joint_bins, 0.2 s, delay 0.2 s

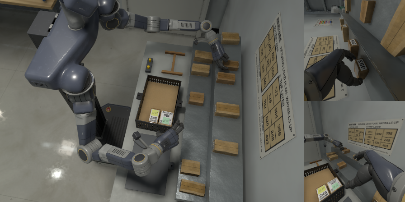R joints 73 39 -50 93 100 -85 -23, 456 -240 312, -1 71 -71, 81 42 42, 91, tips 15 -6 124, 23 99 126, 7 100 125, -10 40 66, -21 39 60. L joints 37 58 -48 45 91 -56 -129, 724 269 205, 78 0 -62, 0 100 0, 70, tips 15 -4 124, 23 -89 126, 6 -90 125, -10 -40 66, -21 -39 59. Torso joints 653. Base. Camera 448 -649 1312, -8 47 -88, 98 18 0

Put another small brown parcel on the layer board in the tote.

128 128 128 128 128 128 128 241 128 128 128 128 128 128 128 128 128 128 128 128 128 128 128 127 128 128 126 128 129 127 187 128 128 128 128 128 128 128 128 128 128 128 128 128 128 128 128 128 128 128
